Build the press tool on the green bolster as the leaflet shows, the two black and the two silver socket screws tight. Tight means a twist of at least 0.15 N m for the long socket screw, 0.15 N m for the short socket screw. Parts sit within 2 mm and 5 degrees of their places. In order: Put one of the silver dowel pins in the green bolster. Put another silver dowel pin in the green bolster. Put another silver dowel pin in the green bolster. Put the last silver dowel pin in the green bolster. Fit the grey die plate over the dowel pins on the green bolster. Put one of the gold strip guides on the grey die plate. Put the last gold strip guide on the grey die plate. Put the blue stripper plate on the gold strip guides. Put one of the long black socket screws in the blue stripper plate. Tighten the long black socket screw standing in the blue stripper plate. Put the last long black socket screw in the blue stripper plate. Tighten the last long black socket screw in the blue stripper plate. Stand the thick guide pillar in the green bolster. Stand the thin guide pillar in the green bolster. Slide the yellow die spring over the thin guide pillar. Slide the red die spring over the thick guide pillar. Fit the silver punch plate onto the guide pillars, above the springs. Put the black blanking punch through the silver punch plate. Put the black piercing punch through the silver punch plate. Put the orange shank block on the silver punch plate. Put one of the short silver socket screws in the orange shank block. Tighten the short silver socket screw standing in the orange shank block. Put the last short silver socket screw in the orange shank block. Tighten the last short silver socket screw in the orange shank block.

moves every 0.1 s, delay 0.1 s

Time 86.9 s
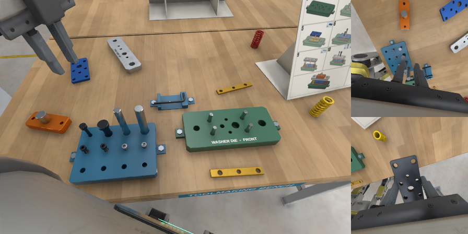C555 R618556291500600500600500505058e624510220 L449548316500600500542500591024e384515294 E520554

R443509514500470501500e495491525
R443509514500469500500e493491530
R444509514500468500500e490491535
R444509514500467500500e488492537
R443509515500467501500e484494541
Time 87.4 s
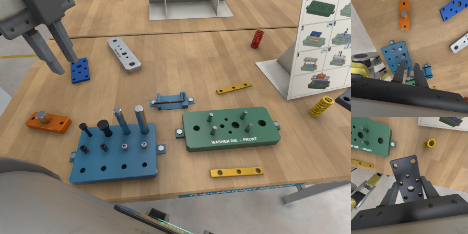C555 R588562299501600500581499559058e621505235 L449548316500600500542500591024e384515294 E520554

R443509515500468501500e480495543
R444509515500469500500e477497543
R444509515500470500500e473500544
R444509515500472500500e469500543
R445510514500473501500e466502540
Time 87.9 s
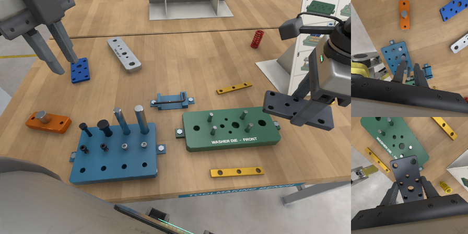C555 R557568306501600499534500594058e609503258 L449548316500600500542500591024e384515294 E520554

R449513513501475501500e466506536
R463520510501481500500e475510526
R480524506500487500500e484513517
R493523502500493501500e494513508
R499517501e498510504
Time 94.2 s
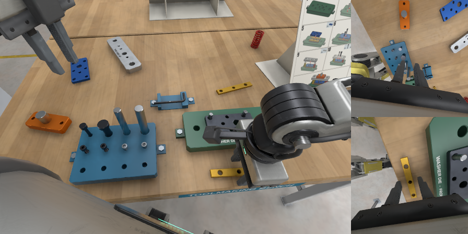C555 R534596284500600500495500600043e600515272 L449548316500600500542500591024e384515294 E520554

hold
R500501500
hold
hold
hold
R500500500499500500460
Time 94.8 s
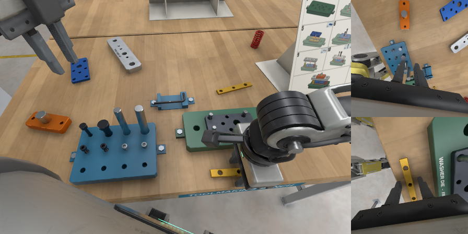C555 R534599284500600500495500600043e600517272 L449548316500600500542500591024e384515294 E520554

R500500500499500500460
R500500500500500500460
R500500500
hold
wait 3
R500489500500501500500
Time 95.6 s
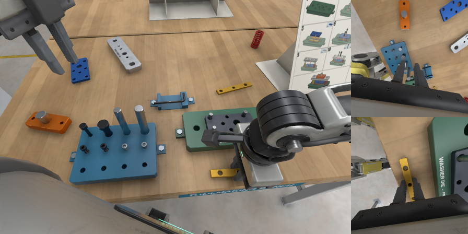C555 R534599284500600500495500600017e600517273 L449548316500600500542500591024e384515294 E520554

R500479500500505500500
R500476501500515500500
R500478503500525500500e500484496
R500481505500531500500
R500482507500533500500
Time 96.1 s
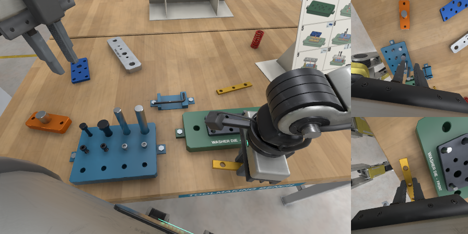C555 R534590284500600500517500599017e601511271 L449548316500600500542500591024e384515294 E520554

R500484509500533500500
R500486510500533500500
R500488512500533500500
R500490513500533500500
R499493514500533500500e495492502
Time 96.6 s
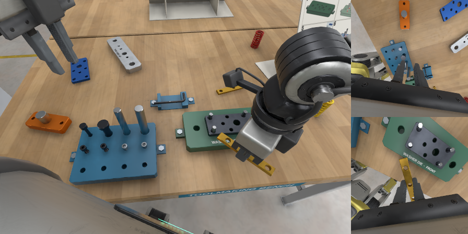C555 R534581289500600500571500570017e601507270 L449548316500600500542500591024e384515294 E520554

R499494514501533500500
R500494515501533500500
R500495515500533500500
R500496515500533500500
R500496515500533500500
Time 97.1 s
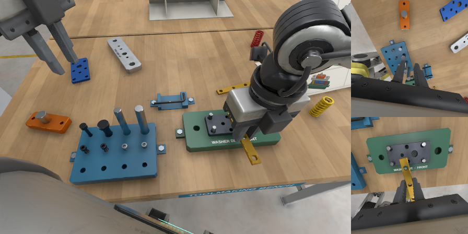C555 R534578297500600500599500514017e598504271 L449548316500600500542500591024e384515294 E520554

R500496515500533500500
R500495515501533500500e493494503
R499495515501533500500e493491502
R499495515500533501500
R500496516500533501500
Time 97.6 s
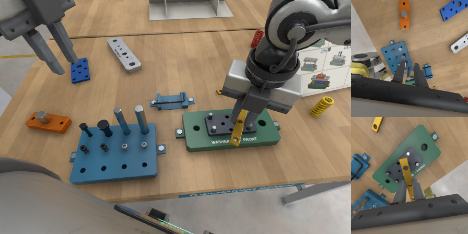C555 R534576306500600500585500448017e594501273 L449548316500600500542500591024e384515294 E520554

R500496517500533500500
R500498517500533500500
R500501517500533500500
R500507514500531500500
R500511510500528500500
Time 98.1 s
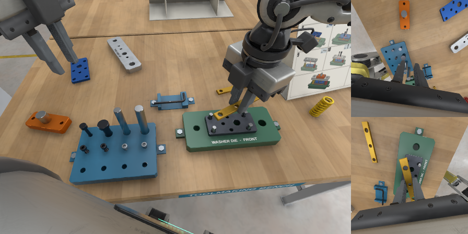C555 R534575315500600500544500410017e591500275 L449548316500600500542500591024e384515294 E520554

R499511506501521500500
R500510503501515500500
R500513500500508500500
R500514500500503500500
R500509500
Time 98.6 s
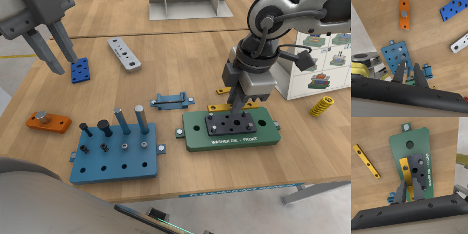C555 R534581318500600500509500400017e588502277 L449548316500600500542500591024e384515294 E520554

hold
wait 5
R500500500
R500502500
R500503500
R500504500
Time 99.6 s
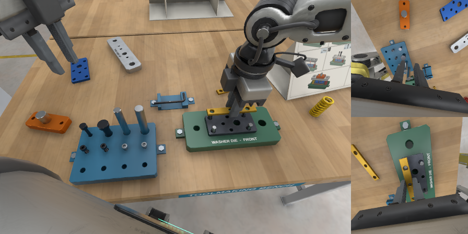C555 R534584318500600500509500400017e588503278 L449548316500600500542500591024e384515294 E520554

R500505500
R500505500
R500505500
R500505500
R500504500
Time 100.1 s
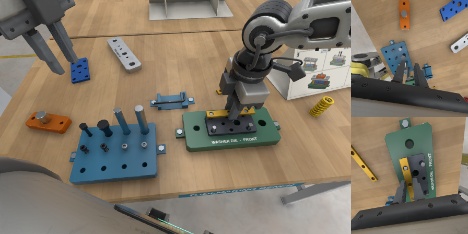C555 R534587318500600500509500400017e588505278 L449548316500600500542500591024e384515294 E520554

R500504500
R500505500
R500505500
R500503500
hold
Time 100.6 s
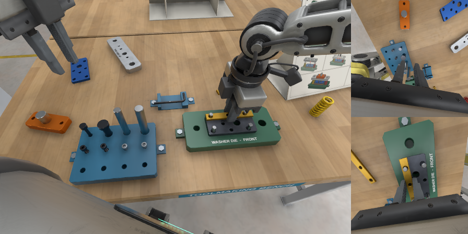C555 R534589318500600500509500400017e588506279 L449548316500600500542500591024e384515294 E520554

hold
R500501500500500501510
R500500500
R500499500
hold
hold
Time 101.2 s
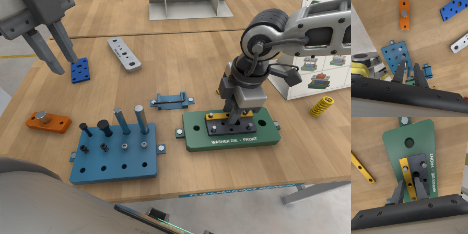C555 R534589318499600500509500400027e588507279 L449548316500600500542500591024e384515294 E520554

hold
R500488501500500499503
R502476504500498499511
R507476518500496500500
R513483534499494500504
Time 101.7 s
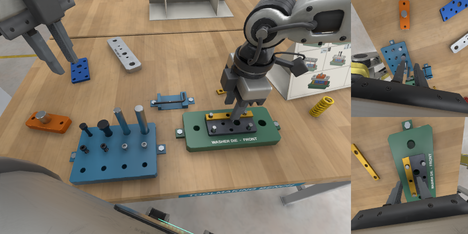C555 R534583320500600500511500401038e588504278 L449548316500600500542500591024e384515294 E520554

R517492544499492500500
R519499548500492500500
R519503548500492499500
R518506547501492499500
R514514536501493499500
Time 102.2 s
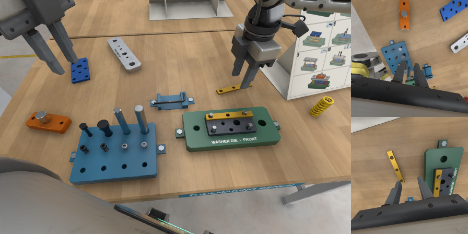C555 R544580344500600499525499403042e582510283 L449548316500600500542500591024e384515294 E520554

R509522523501495499500
R504523511501497499500
R501519504
R500512501
hold
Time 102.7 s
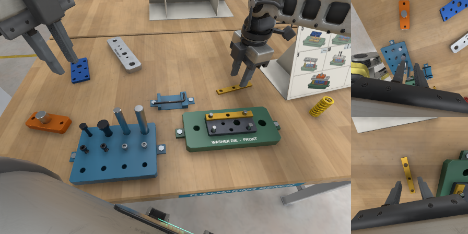C555 R547590352501600499531499405042e574519288 L449548316500600500542500591024e384515294 E520554

R500501500500500500500
hold
hold
R500507500500500501500
R499513500
R499513501
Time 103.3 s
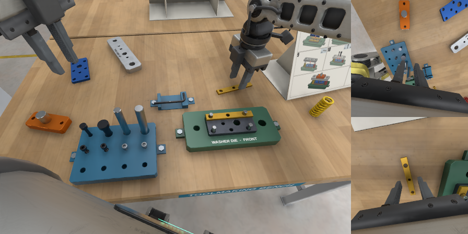C555 R547593352500600499531499405042e574521288 L449548316500600500542500591024e384515294 E520554

R499511501501500500500
R500510500
R501508500
R500506500
hold
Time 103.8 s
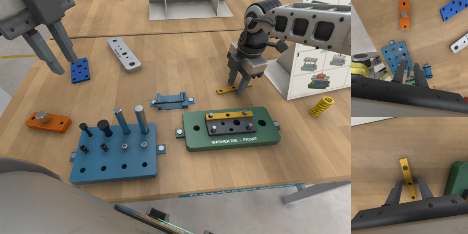C555 R547599353500600500531500405042e574525288 L449548316500600500542500591024e384515294 E520554

R500501500
hold
hold
R499500500500500500460
R500500500500500500460
R500500500500500500475
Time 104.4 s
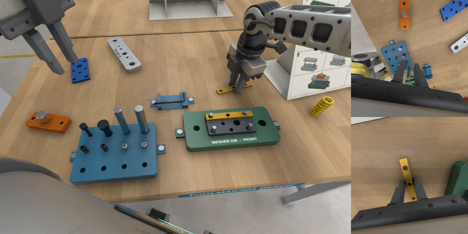C555 R547599353500600500531500405017e573525288 L449548316500600500542500591024e384515294 E520554

hold
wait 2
R500488500
R500475498
R496466487500502500500
R493465474500505500500
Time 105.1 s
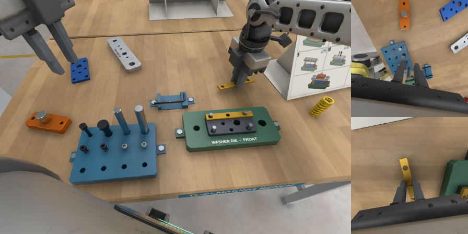C555 R547592352500600501531501405017e575522288 L449548316500600500542500591024e384515294 E520554

R490471461500506500500
R487478451499507501500e526471482
R485483446499507501500e522472481
R485484446499508500500
R485485446499508500500
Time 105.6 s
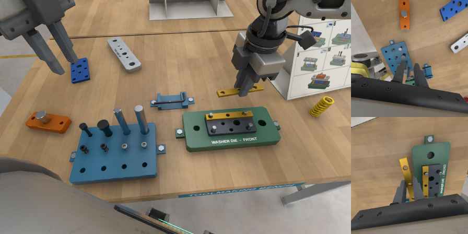C555 R540579328500600501519501402017e588505279 L449548316500600500542500591024e384515294 E520554

R485489449499507500500
R489503462499505500500
R494517477499503500500
R497522490
R499518497
